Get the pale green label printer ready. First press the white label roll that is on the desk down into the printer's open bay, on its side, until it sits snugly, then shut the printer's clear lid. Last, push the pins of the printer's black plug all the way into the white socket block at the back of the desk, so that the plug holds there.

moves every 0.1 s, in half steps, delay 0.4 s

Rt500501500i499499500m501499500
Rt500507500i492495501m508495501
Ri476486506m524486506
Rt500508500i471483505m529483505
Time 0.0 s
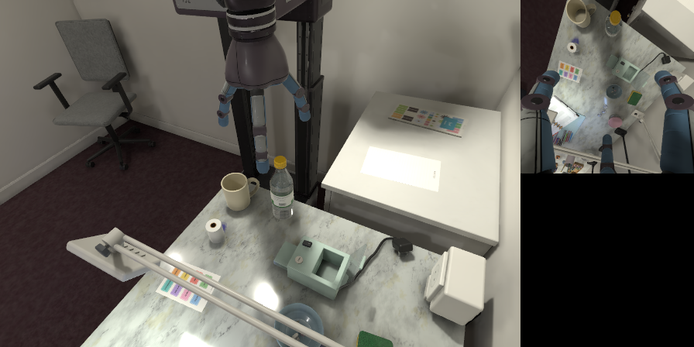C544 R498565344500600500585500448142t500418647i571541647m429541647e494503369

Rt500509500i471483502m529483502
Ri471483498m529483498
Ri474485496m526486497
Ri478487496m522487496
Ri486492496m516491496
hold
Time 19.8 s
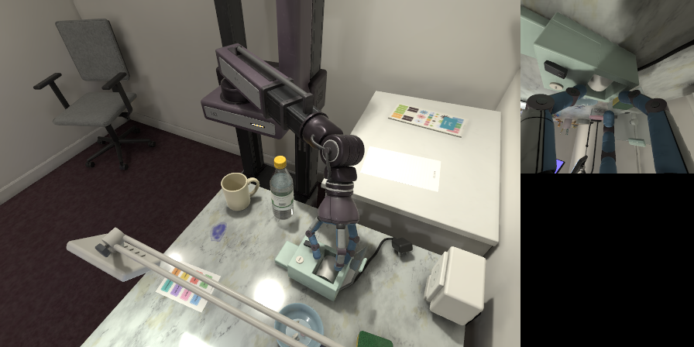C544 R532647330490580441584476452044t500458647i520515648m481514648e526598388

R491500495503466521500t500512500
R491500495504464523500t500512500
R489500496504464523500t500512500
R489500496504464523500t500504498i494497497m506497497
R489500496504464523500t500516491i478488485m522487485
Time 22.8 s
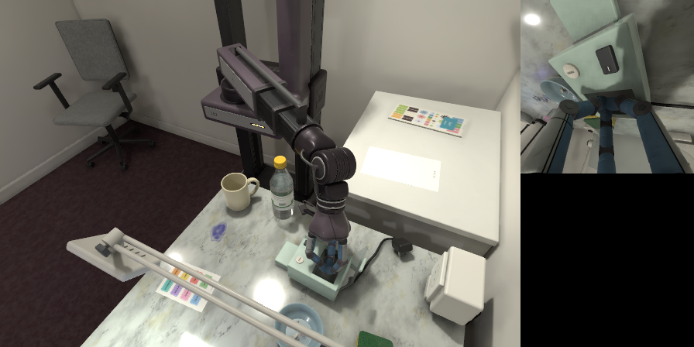C544 R528652328494588453599509505000t500493644i503502642m493502644e522598380

R513472518480502509500t500518489i480488484m525488481
R529480535489504514500t500512492i486492490m518491487
R550486557494506520500t500506496i494496496m510496493
R564486570497508523500t500499500i502500501m502500499
R577486573499510527500t500498501i505502502m499502500
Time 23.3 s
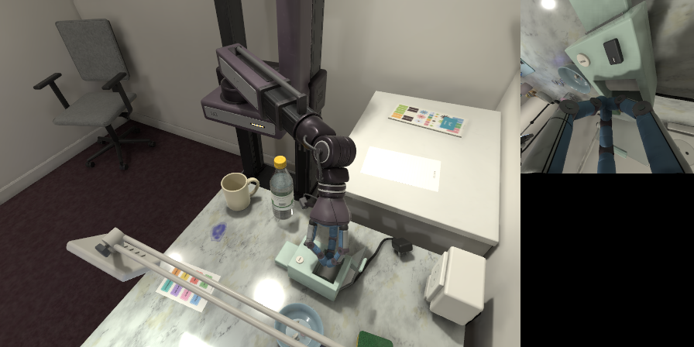C544 R528645329489577437599515501000t500493644i503502642m493502644e523598390

R585488563502512528500i504501502
R592492524504512524500
R594498484509512520500t500509495i489493493m512493492
R594502451511512515500t500520487i477487481m524487481
R588506436512510512500t500524483i472484474m528484474
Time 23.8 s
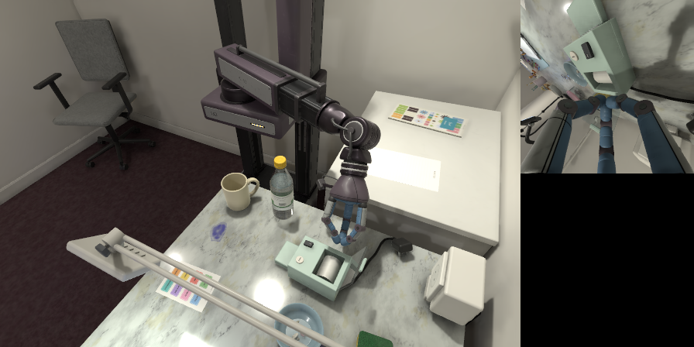C544 R541642343473572436595531495002t500490645i507503644m492503645e542598402

R556506429512510508500t500517488i479488482m521488482
R517508425511508504500t500511494i486492490m514492490
R479508428508506499500t500504497i494496496m507496496
R457506438t500498501i502501501m499501501
R448496468498500501500t500497501i503502502m497502502
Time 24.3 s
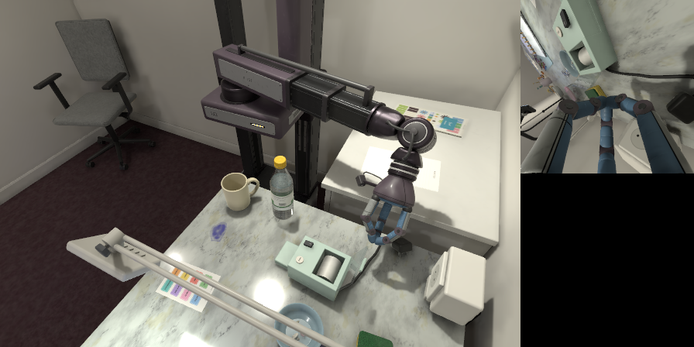C544 R559642335459572444590543490000t500493644i505501642m495502643e567598388

R445482499490500507500m497502501
R446474522487496510500t500504497i495497496m505497496
R444474532484494509500t500518489i479488483m521488483
R441482531488490503500t500528479i468482467m532482467
R436492529492488497500t500522484i473485475m527485475
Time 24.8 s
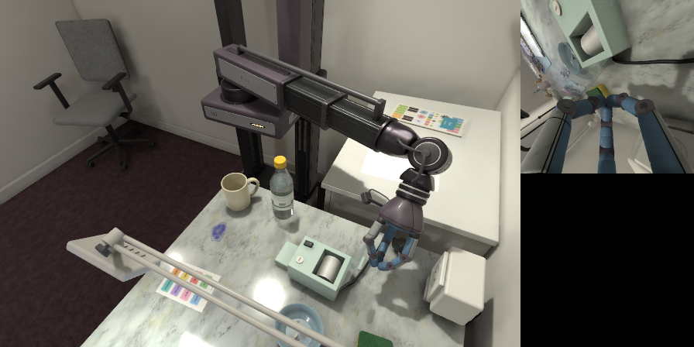C544 R552643324457573447589544489003t500489645i508503644m492503644e563598377

R434502523496486491500t500516490i480489484m520489484
R434510519501486487500t500509494i487494491m513493491
R437518515506486484500t500503498i494498497m506497497
R440524512510488482500t500497501i502502501m498502501
R445526509512490483500t500496501i504503502m496503502
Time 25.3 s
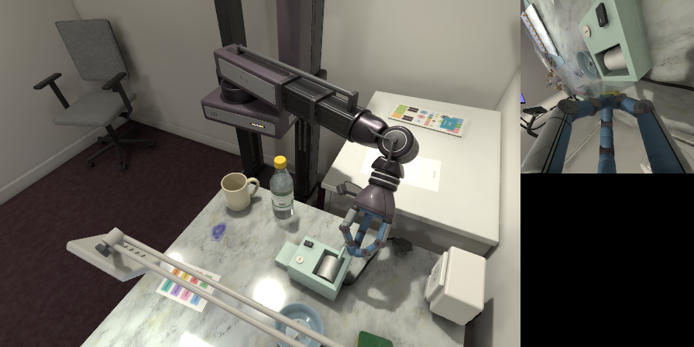C544 R540639330459567439589545490000t500493643i506501642m495502642e553598387

R450524507513492485500t500497501
R467522504515494489500t500506497i493497496m507496496
R481520502514496492500t500522486i473485478m526485478
R493518499515500493500t500534473i462479457m537479456
R496516500513500494500t500531474
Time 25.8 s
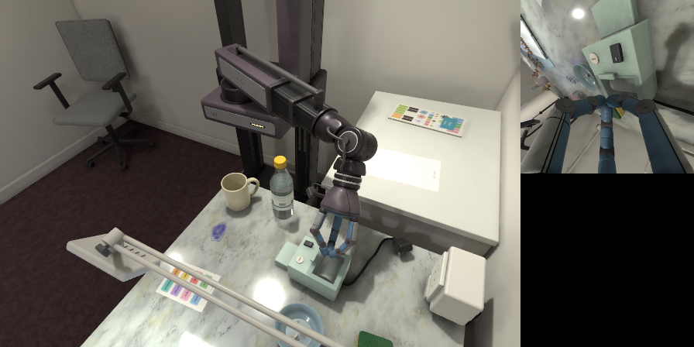C544 R528644333473575439594535501004t500489644i509503644m492504644e534598392

R497514497511500495500t500525480i469483467m530482467
R497512499509500496500t500519485i474487476m525485475
R497508499t500514490i480490483m519488483
Rt500508494i487494491m513492490
Rt500503498i495498497m506497496
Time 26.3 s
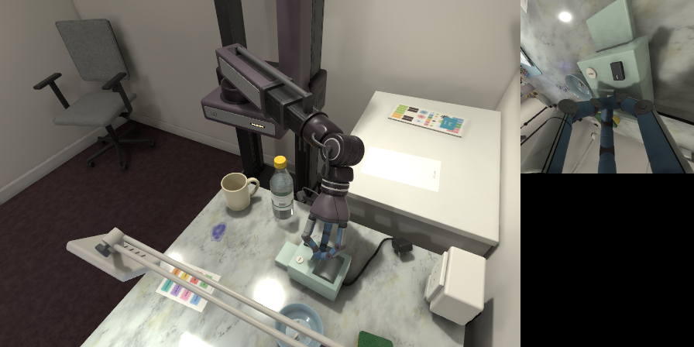C544 R524648333479582447596529506000t500494642i505502642m495502642e526598388

R497500499500500500500t500497501i503503502m498501501
Rt500494502i507505503m495503502
Rt500510494i488494491m514492489
Rt500525482i473485471m532483468
R497502499t500533472i466481457m539479453
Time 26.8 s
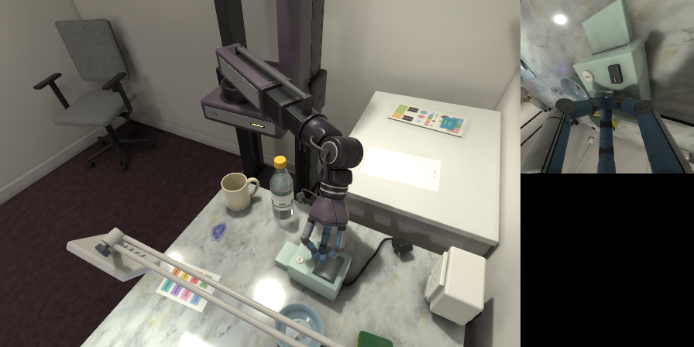C544 R524649333480584450596527507000t500491642i505502642m493502643e526598387

R499502498502500499500t500532473i466481459m538481455
Rt500531474i467480460m538481456
Rt500531474
Rt500532474i466480460m539481456
R498502496
